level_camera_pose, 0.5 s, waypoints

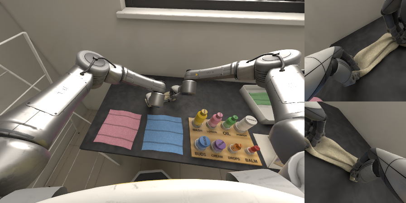R 157 663 544, 0 100 0, -33 0 94, 0, tips 19 53 131, 24 60 136, 6 62 136, -11 55 132. L 1 670 493, -2 100 6, 32 6 -95, 1, tips 18 -45 131, 25 -61 134, 6 -64 135, -11 -60 131. Base. Head -4 52. Camera 693, 0 79 61, 100 0 0
R539666386500600500467500594000t500500500i500500500m500500500r500500500 L500667373498600506532506405001t500500500i500500500m500500500r500500500 B500500500 E500500

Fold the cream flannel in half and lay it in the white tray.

R539666386501600500467501594000t502523488i498480490m500489494 L500668373498600506532506405000t502475488i497518493m500510496r500503500
